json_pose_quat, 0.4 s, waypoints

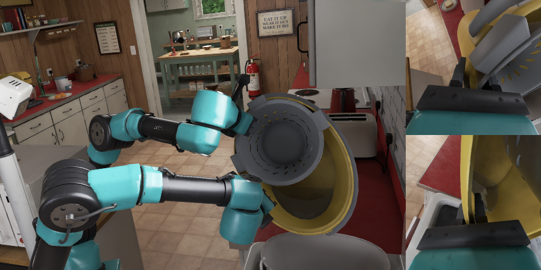R 651 -128 278, 50 82 -29, 70 -19 68, 9. L 642 -53 485, 57 65 -50, 58 -76 -31, 31. Camera 450 -1004 824, 6 94 -35, 99 -11 -12
{"right": {"position": [0.651, -0.128, 0.278], "rotation": [0.067, -0.494, -0.632, -0.594], "gripper": 0.009}, "left": {"position": [0.642, -0.053, 0.485], "rotation": [0.285, -0.843, -0.203, -0.409], "gripper": 0.031}}

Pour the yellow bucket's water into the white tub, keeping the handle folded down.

{"right": {"position": [0.651, -0.133, 0.282], "rotation": [0.070, -0.481, -0.604, -0.631], "gripper": 0.000}, "left": {"position": [0.633, -0.070, 0.494], "rotation": [0.309, -0.824, -0.191, -0.435], "gripper": 0.001}}
